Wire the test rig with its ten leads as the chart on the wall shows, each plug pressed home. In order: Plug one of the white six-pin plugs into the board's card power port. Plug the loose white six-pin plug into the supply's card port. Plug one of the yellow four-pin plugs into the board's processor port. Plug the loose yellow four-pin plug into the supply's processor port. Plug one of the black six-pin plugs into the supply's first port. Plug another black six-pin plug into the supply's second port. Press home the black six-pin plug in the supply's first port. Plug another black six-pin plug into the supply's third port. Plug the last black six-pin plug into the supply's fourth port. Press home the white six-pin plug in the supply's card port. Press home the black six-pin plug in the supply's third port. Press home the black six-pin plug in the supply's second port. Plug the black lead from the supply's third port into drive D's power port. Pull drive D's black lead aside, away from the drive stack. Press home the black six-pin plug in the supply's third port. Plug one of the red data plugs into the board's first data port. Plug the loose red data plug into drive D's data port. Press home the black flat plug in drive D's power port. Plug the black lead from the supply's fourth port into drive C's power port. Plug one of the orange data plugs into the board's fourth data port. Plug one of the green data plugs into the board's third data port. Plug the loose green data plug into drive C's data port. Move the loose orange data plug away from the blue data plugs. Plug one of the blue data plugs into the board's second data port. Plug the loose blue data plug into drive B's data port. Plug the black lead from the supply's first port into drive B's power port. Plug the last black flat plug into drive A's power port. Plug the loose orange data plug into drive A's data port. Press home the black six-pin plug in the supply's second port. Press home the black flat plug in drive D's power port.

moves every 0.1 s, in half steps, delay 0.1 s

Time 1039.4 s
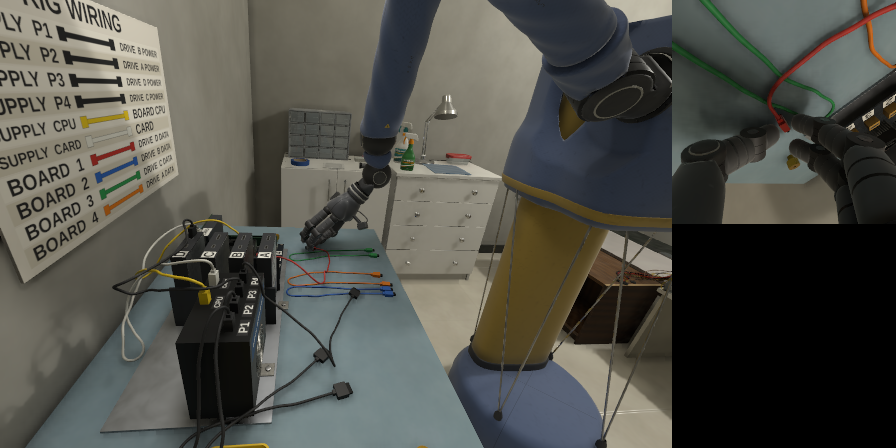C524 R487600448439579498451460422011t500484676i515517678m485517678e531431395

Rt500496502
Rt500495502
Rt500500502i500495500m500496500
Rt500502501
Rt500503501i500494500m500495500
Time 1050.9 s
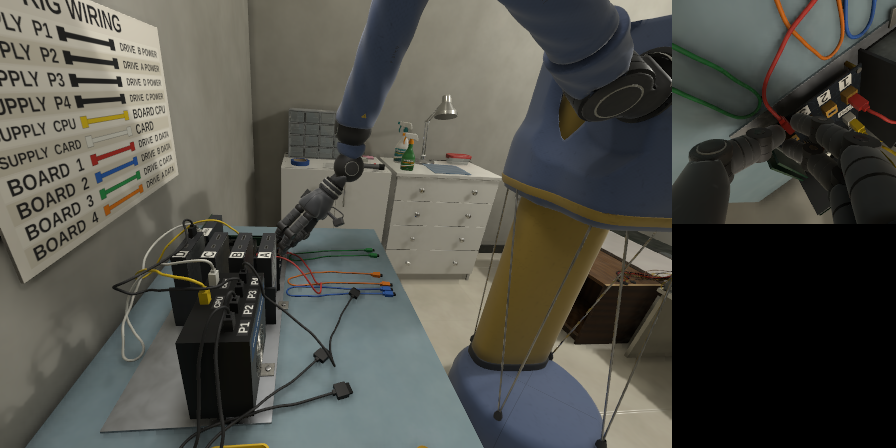C524 R470595430442579481464454419002t500489675i515517680m485510677e532428395

Rt500490502i500499499m500505501
Rt500491502
hold
hold
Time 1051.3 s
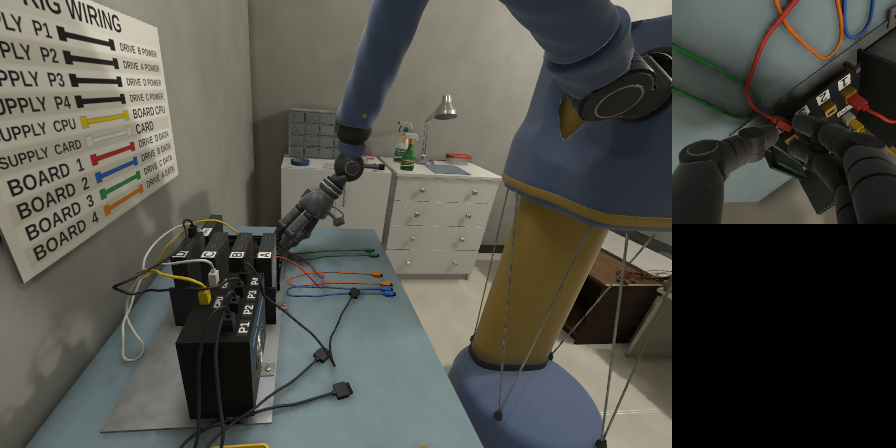C524 R470594430442579481464454419012t500482675i515518679m485516678e532428395

R504500504501492513500t500492502i500502500m500503500
R508500506503484525500t500491502
R511504509502482531500t500492502
R511506509501482533500t500494502
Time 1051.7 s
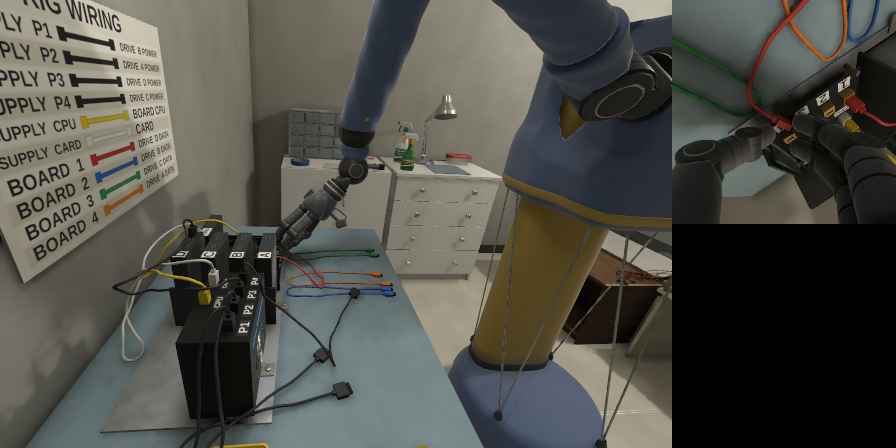C524 R470594430436574478473452416018t500478676i515519678m485518678e530431397

R510510510498482533500
R510514510495484532500t500496502
R507514510495488527500
R503514509494490520500
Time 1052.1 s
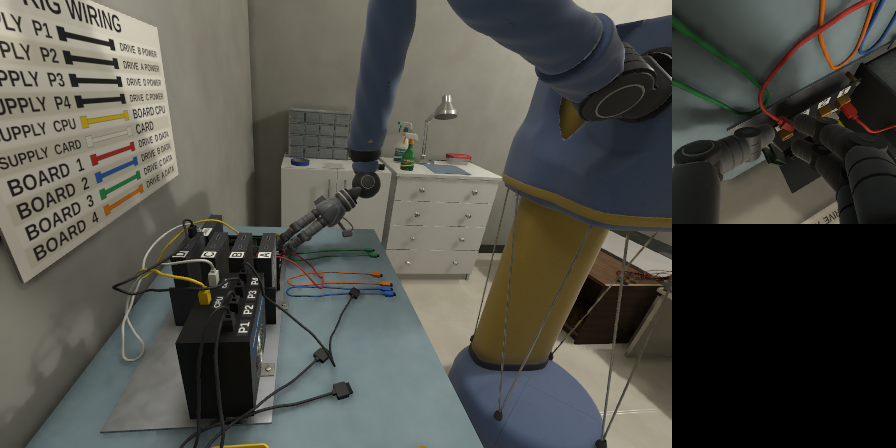C524 R472595431424558470494449414019t500478676i515520679m485519678e521445408

R499510504t500499501
R501506504t500504499
Rt500504499
Rt500504499
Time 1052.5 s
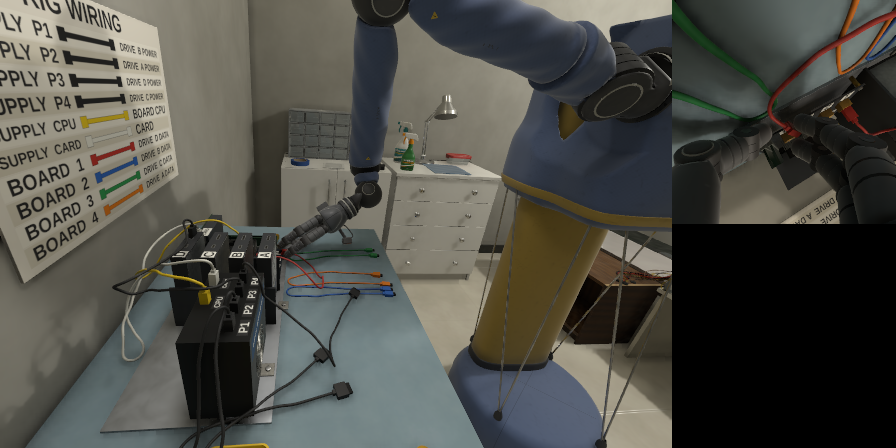C524 R472598432421551466502447415021t500476678i515520679m485519678e517456415

hold
Rt500501500
hold
hold
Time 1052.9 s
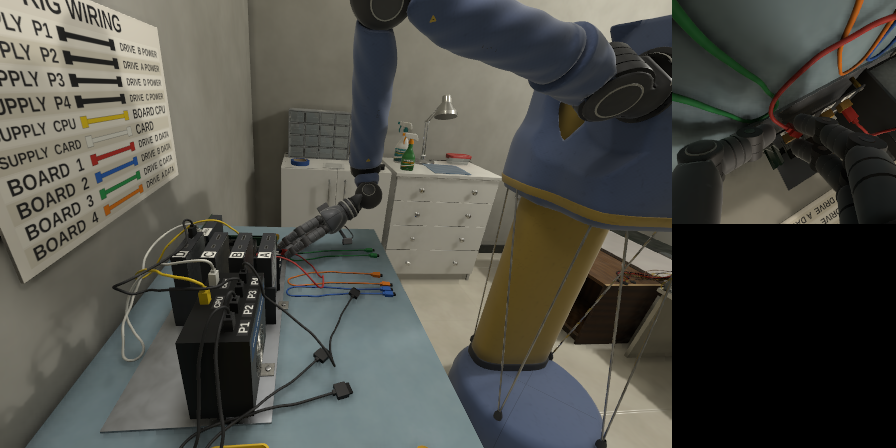C524 R472598432421551466502447415018t500479677i515520679m485519678e516457416

Rt500505500i500494500m500495500
hold
Rt500506500i500494500m500495500
Rt500506500i500493499m500495500
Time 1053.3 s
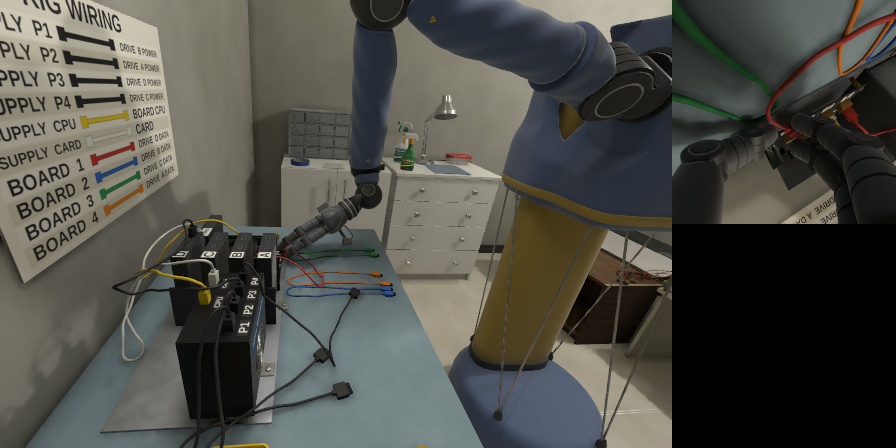C524 R472598432421551466503447415011t500482677i515516679m485516678e516457416

R501498501t500506499i500494499m500495500
Rt500506500i500494500m500495500
Rt500506500i500500499m500495500
Rt500506499i500500499m500495500
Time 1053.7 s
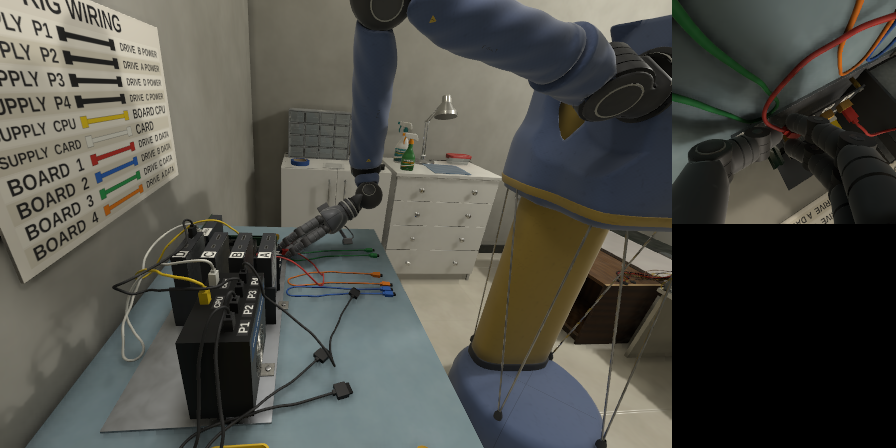C524 R472598432421551466502447415001t500487677i515511679m485511678e516457416

Rt500507499m500495500
Rt500502499m500498500
Rt500506497i500494498m500497498
R501494499t500510496i500490497m500494497
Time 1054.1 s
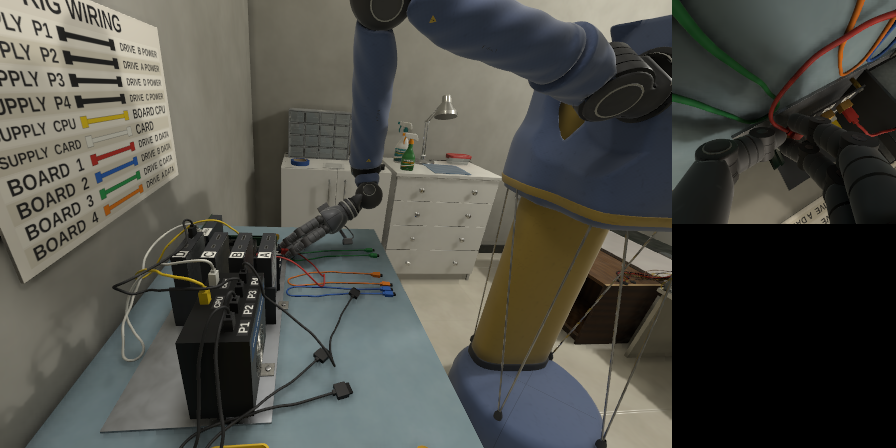C524 R473598432421551466502447415000t500491677i515513679m485506678e516457416

R504484496501500499500t500513494i500488496m500492496
R507474493503502494500
R504468487506504486500
R503464486510506479500t500516493m500495498
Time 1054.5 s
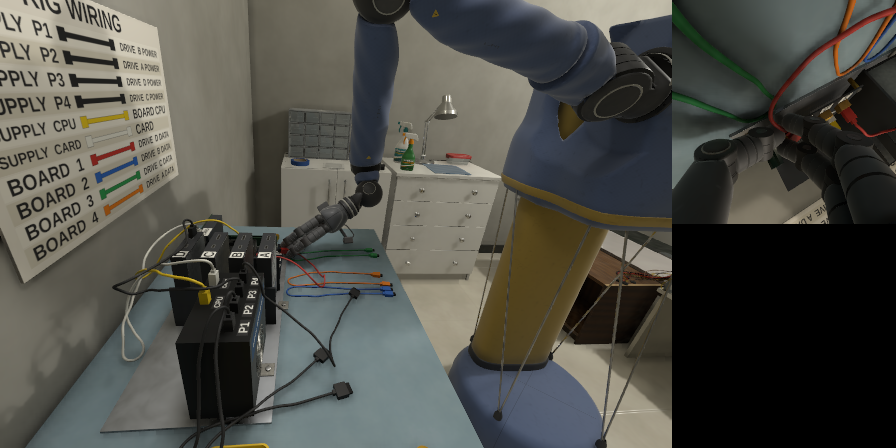C524 R473598432422553467501448415000t500489678i515506677m485502676e518453413

R500462486512510475500
R497462489513512470500t500522491
R496462490513512468500t500523490i500498499
R492464491513512468500t500524489m500499500
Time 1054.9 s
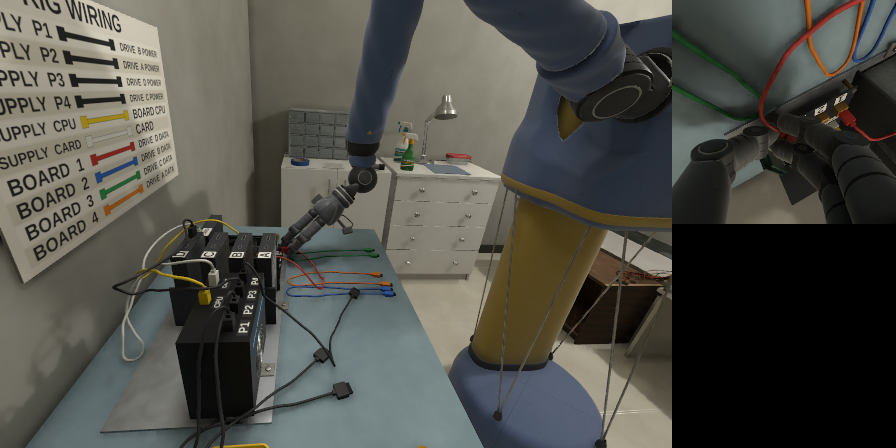C524 R473595429434570474485454413000t500482681i515502675m485497674e528434399

R494488494510512465500t500515493i500497499
R490498496508512465500
R487498496505510465500
R492496494503510463500
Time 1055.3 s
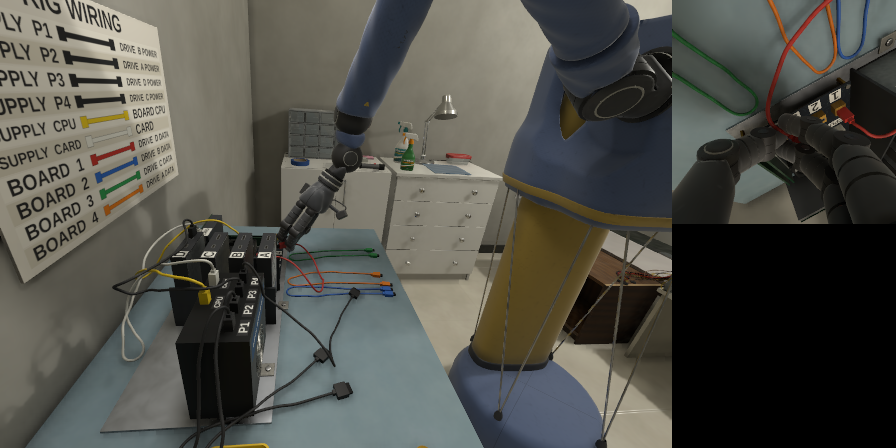C524 R472591427451586483468465412000t500492678i515503675m485501675e538423388

R493494496500510463500
R493494496500512463500
R492498497498512463500
R492500497496510465500
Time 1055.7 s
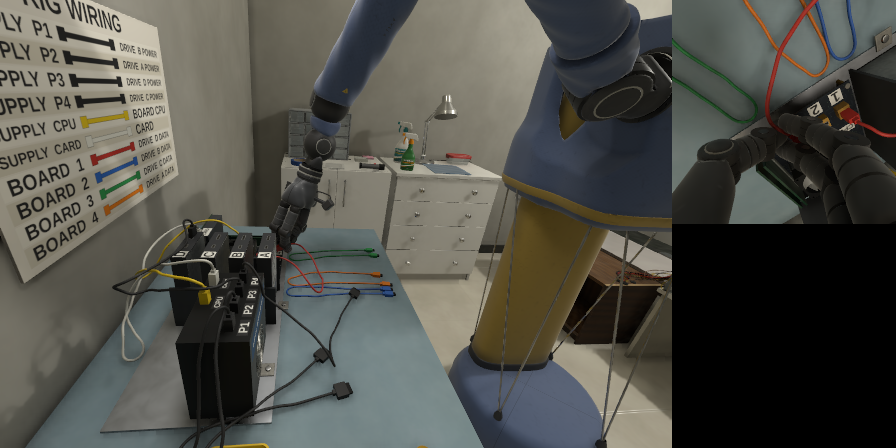C524 R470592426474596487453476415000t500493678i515503675m485501675e539422388

R496500499496506476500
R500498500497502489500
Rt500511495i500498500m500497500
R501494501t500508496i500501501m500500501
